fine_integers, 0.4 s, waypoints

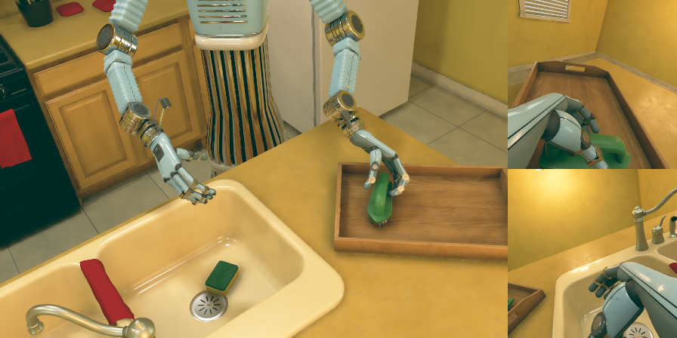R 556 32 342, -37 72 -59, 92 35 -15, 108, tips 16 23 127, 25 155 128, 7 155 128, -12 156 122, -27 154 104. L 492 483 274, 75 -22 -62, -3 -95 30, 52, tips 17 -55 128, 26 -124 128, 7 -122 128, -11 -138 123, -28 -141 106. Camera 1563 432 1227, -75 -20 -63, -18 98 -9
55553,3162,34182,-13445,-18014,-5050,10800,1591,2264,12656,2494,15499,12769,654,15473,12773,-1151,15602,12239,-2741,15410,10447,49185,48267,27407,25944,1388,11855,5157,1742,-5496,12797,2565,-12422,12755,692,-12183,12777,-1125,-13845,12263,-2776,-14116,10611

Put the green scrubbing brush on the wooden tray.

55550,3165,34186,-13441,-18016,-5051,10800,1614,2330,12649,2488,15496,12774,649,15494,12769,-1145,15634,12228,-2790,15568,10345,48940,48307,28767,25941,1391,11853,7840,1642,-3593,12696,2465,-14123,12755,672,-14193,12720,-1124,-14245,12262,-2776,-14516,10611
